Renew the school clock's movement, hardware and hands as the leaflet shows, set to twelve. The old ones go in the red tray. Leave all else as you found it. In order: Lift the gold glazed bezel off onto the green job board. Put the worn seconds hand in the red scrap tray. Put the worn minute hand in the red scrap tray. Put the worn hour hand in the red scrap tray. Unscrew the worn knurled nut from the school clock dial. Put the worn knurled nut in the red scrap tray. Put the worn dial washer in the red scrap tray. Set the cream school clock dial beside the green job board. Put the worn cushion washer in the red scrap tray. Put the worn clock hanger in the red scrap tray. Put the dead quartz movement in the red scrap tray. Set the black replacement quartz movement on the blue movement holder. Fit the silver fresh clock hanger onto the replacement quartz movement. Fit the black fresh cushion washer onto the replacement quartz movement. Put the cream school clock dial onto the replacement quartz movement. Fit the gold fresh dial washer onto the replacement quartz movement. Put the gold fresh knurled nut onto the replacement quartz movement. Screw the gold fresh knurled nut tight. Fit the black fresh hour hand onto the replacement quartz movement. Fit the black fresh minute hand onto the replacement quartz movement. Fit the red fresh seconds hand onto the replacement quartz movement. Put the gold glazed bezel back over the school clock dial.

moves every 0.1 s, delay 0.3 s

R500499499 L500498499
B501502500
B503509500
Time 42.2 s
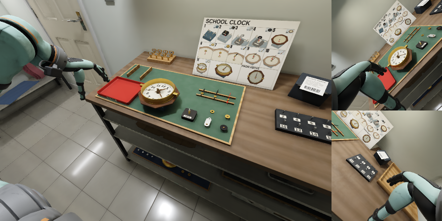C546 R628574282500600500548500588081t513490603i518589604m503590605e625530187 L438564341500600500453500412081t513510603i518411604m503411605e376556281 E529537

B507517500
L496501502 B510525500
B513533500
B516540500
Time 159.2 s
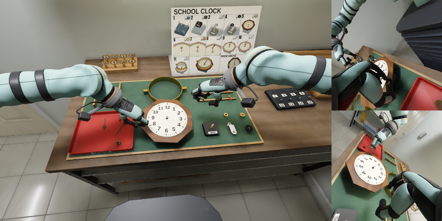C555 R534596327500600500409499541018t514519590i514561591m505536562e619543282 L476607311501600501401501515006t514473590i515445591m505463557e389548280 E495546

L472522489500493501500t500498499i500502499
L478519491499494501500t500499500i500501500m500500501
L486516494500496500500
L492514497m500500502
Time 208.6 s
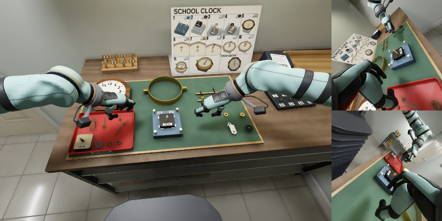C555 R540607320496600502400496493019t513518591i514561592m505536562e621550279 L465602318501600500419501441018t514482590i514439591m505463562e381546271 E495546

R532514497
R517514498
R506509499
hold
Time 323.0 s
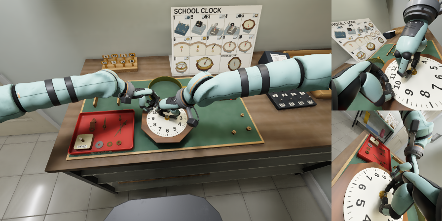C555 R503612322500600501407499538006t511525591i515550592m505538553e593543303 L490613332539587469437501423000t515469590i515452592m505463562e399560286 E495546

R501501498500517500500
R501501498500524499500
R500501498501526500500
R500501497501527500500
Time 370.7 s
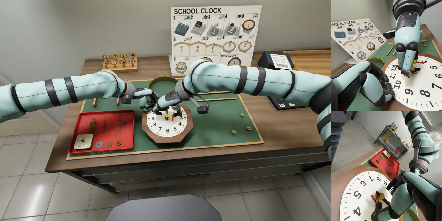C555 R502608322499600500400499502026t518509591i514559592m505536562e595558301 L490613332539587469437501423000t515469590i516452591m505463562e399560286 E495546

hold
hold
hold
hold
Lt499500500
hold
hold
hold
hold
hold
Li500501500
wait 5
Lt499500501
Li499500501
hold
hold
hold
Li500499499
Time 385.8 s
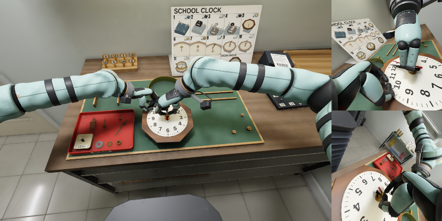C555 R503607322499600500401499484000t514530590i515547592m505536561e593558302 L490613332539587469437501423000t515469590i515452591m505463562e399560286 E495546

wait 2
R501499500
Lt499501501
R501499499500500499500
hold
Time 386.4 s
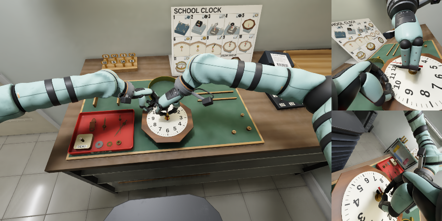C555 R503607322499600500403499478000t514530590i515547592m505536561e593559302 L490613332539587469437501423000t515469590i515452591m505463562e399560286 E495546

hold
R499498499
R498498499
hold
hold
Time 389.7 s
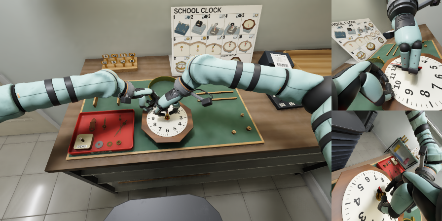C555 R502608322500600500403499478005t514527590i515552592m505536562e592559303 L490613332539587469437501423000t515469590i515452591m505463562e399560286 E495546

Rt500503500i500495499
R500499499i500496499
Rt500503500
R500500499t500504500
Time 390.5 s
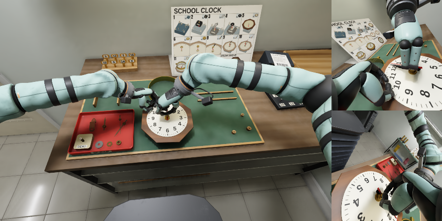C555 R502607322500600500403499478000t514534591i516543592m505536562e592559303 L490613332539587469437501423000t514469590i515452591m505463562e399560286 E495546

Rt503516490i503485489m500500497
Rt504519486i504482486
Ri504483486m500500497
Rm500500497
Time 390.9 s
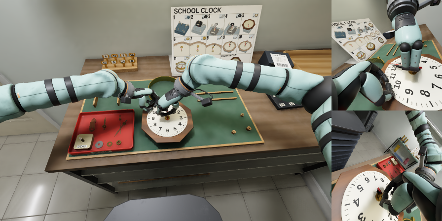C555 R502608322499600500403499478000t515534590i516542591m506537560e592559303 L490613332539587469437501423000t515469590i515452591m505463562e399560286 E495546

R500501499 Lt499501501
R500502499m500500498
R500503499t504520486i504483486m500500498
R500504499m500501498
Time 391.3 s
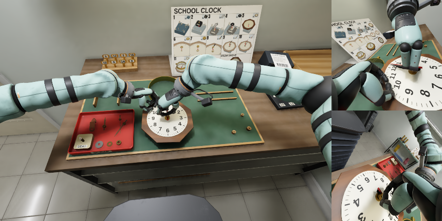C555 R502608322499600500403499478000t515534590i516542591m506537556e592559303 L490613332539587469437501423000t515469590i515452591m505463562e399560286 E495546

R500504499
R500503499 Lt499502501
R500498499
R500494499
R500494499
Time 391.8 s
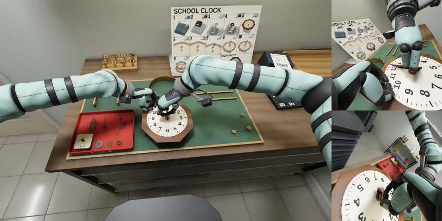C555 R502608322499600500403499478000t515534590i516542591m506537553e592560303 L490613332539587469437501423000t515469590i515452591m505463562e399560286 E495546

hold
Lt499501501
hold
R500497500 L500498499
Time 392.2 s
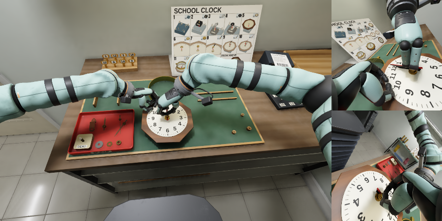C555 R502607322500600500403500478000t514535590i516542591m506538553e592559303 L490613332539587469437501423000t515469590i515452591m505463562e399560286 E495546

R501493502500503501500t502512491i502490491m500500502 L500491499
R503489506499508501500t501499498i500505498m500499506 L499485501500498501500t499505501i499497501
R508491515498518501500t500486501i498516501m500500507 L496485510501491504500t500509501i499491501
R512496525497528502500t499484502i498517502 L492488522502483507500t500510500i499490500
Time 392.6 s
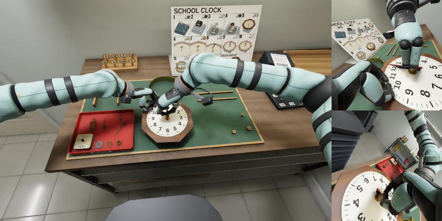C555 R502606322500600500403499478000t514535590i516542591m506538553e592559303 L490613332539587469437501423000t514469590i515452591m505463562e399560286 E495546

R515499530496533503500i498513502m500500504 L489490531503475510500
R516500532496535503500t499494500i499505500 L487492537504470512500t500503499
R516500532497536503500 L487494539505469512500
R515499532497536503500t501500500 L487498537505470512500
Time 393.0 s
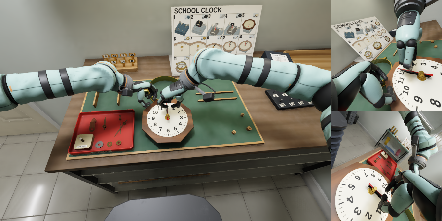C555 R505604329497600497400497504008t514525591i515554591m506537560e596556301 L488608338538589475448499415011t514477591i515445592m505463562e400552287 E495546

R515499531497536503500 L488509535504475510500
R515500531497536503500 L489519532504481508500
R515503532497536503500 L492522520502488505500
R515507532497535502500t500500499 L496519508501494502500
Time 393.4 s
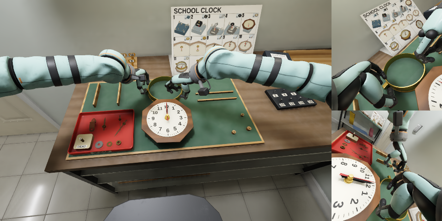C555 R512604343490599494417495555016t514520591i514559592m506537562e600553299 L482606355528596495490498401015t514480590i514441591m505463562e407546292 E495546

R515514534497534502500 L498510502
R515520534498531502500
R511521524499521501500 L499499499501500501500
R506518512500511500500 L500499499
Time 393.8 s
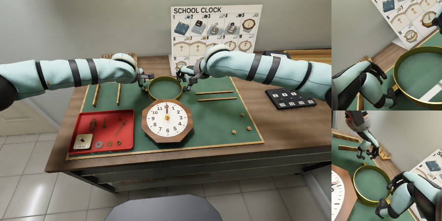C555 R518606358483598495457497590016t515520591i514559592m506537562e599553299 L478615365521598502510500400015t514480590i514441591m505463562e414551295 E495546

R503510504500505500500
hold
R499499499
hold
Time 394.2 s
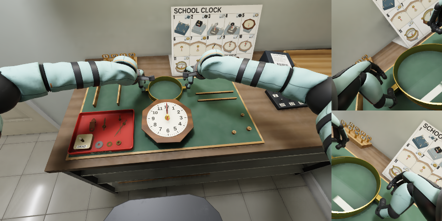C555 R523615369479598498489500599016t515520590i514559592m506537562e594559301 L478616365520598503510501401015t514480590i514441591m505463562e415552295 E495546

R499499499
R499504498 L500504499e504501501
R499509498 L500509498
R499510499501500500500 L500511498
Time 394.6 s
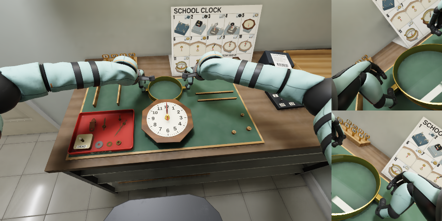C555 R523616370479598498490500599016t515520590i514559592m506537562e593560302 L478616365520598503510501401015t514480590i514441591m505463562e415552295 E495546

R499510499 L500510499
R499509499 L500509499
R500507498 L499507499
R500503499 L499503499
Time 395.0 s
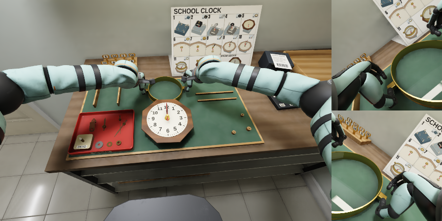C555 R523620370479598499490499599016t515520590i514559592m506537562e593562301 L478620365520598503510501401015t514480590i514441591m505463562e416553296 E495546

hold
hold
Rt500502500i500497500 Lt500497500i500503500
Rt500505500i501495500 Lt501495500i501505500
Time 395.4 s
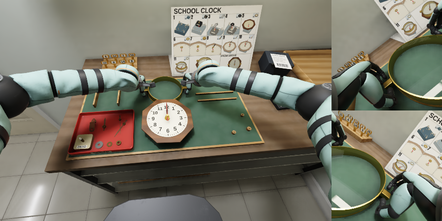C555 R523624369479598499490499599016t515520590i514559592m506537562e592564301 L478624365520598503510501401015t514480590i514441591m505463562e416556295 E495546

hold
Ri501495500 Li500505500
Rt500502500i500495500 Lt500498500i500505500
Ri500495500 Lt499502500i500505500
Rt500502500i500495500 Lt500504500i501505500
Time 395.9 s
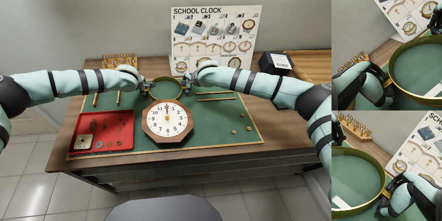C555 R523624370479598499490499599010t515523590i515555592m506537562e592564301 L478624365520598503510501401010t514476591i515445591m505463562e416556296 E495546

Rt500503500i501495500 Li501505500
Rt500499500i500499500 L500499498t500499499i500501499
Rt500502499i500497498m500500499 Lt500495498i500502498m500500499
R500499498t501505497i501495496m500500497 Lt501492498i501504497m500500497
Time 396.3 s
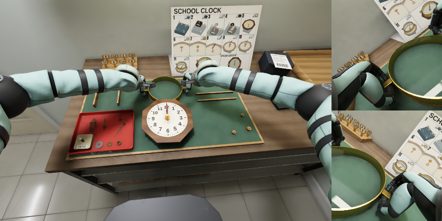C555 R523623370479598499490499599006t515525590i515550592m506537562e592564301 L478624365520598503510501401008t514477591i515450592m505463562e416556296 E495546

Rt500507497i501494496
Ri501493497m500500497 Lt501493498i501506497m500500497
Rt500507497m500500497 L500498499m500500497
Li501507497
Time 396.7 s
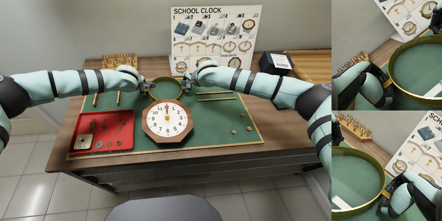C555 R523624370479598499490499599005t515526590i515549591m506537561e592564301 L478624365520598503510501401005t514475590i516452591m505463561e416556295 E495546

R499495499t501507497m500500497 L500495499m500500497
R499491499e498493503 L500491499
R499485500 L500486501
R499481501m500500498 L499481502m500500498
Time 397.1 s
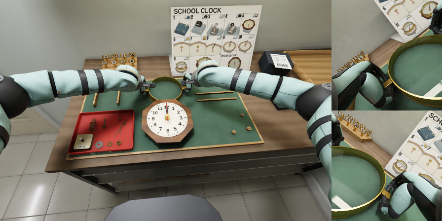C555 R523624370479598499490499599004t515526590i515548592m506537557e592565301 L478624365520598503510501401005t515474590i515452591m505463557e416556296 E495546

R499475503 L499475502
R499471503 L500471502
R499467501m500501499 L500468501m500499498
R499466500 L500466500e499480500
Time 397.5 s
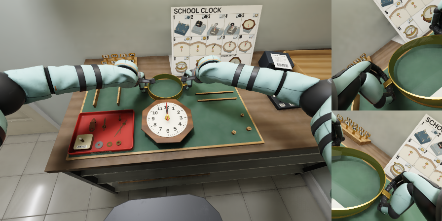C555 R523618370479598499490499599004t515526590i515548592m506537555e593561302 L478619366520598503510501401004t515474590i516452592m505463555e416553295 E495546

R499471499 L500471499e500482500
R500478499 L500478498
R500488499 L500488499
R499495499 L500495499
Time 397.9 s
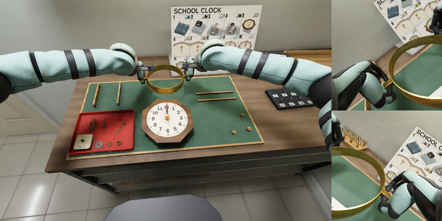C555 R523605371479598499490499599005t515526590i515548592m506538553e593554302 L478605367520598503510501401005t515474590i516452592m505462553e415545295 E495546

hold
hold
R500498490 L500498491
R501498481 L501498482
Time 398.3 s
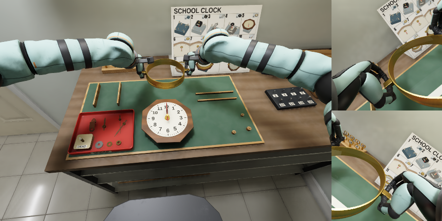C555 R523600371479598499490499599005t515526590i515548592m506538553e594551303 L478600367520598503510501401005t515474590i516452592m505462552e414541295 E495546

R501498471501501500500 L501498472501501500500
R501498463 L501498465
R501498457500501500500 L501499459500501500500
R501499454500502500500 L501499457500502500500
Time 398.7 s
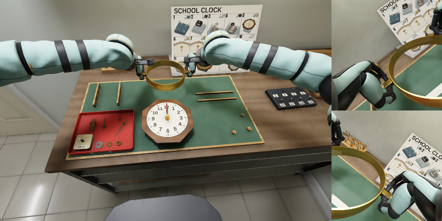C555 R523600369479598499490499599005t515526590i515548592m506538553e596550301 L478600364520598503510501401005t515474590i516452592m505462552e412540294 E495546

R501499454e514495490 L502499456500502500500
R502500454500501500500e511495491 L502499456500502500500
R502499454500501500500 L502499456
R501499456500501500500 L502499458500501500500e494496496
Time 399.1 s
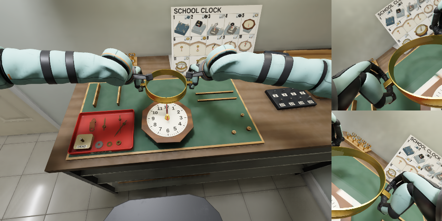C555 R524599350479598502492497600005t515526590i515548592m506538553e604549297 L479600347521598505508503400005t515474590i516452592m505462552e405539291 E495546

R501502463 L501501465e497497498
R500505472499501500500 L501505473500501501500
R500510484 L501510484
R500514493 L500514493
